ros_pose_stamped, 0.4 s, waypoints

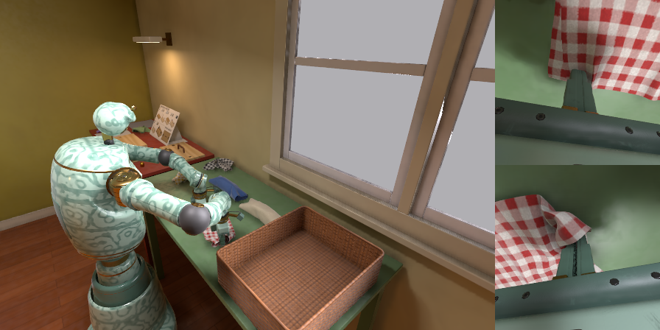R 385 -353 13, 0 0 -100, -35 -94 0, 2. L 402 -137 14, 0 1 -100, -38 -92 -1, 0. Base. Camera -78 -1149 819, 55 72 -43, 80 -61 0
right_pose: {position: {x: 0.3846, y: -0.3534, z: 0.0134}, orientation: {x: -0.984, y: 0.179, z: -0.001, w: 0.002}}
right_gripper: {position: 0.0022}
left_pose: {position: {x: 0.4020, y: -0.1367, z: 0.0139}, orientation: {x: -0.981, y: 0.196, z: 0.001, w: 0.003}}
left_gripper: {position: 0.0000}
base: {forward: 0.0000, left: 0.0000, turn_left: 0.000}

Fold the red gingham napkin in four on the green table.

right_pose: {position: {x: 0.3841, y: -0.3538, z: 0.0109}, orientation: {x: -0.984, y: 0.179, z: 0.001, w: 0.001}}
right_gripper: {position: 0.0017}
left_pose: {position: {x: 0.4095, y: -0.1231, z: 0.0129}, orientation: {x: -0.981, y: 0.196, z: 0.001, w: 0.005}}
base: {forward: 0.0000, left: 0.0003, turn_left: 0.000}
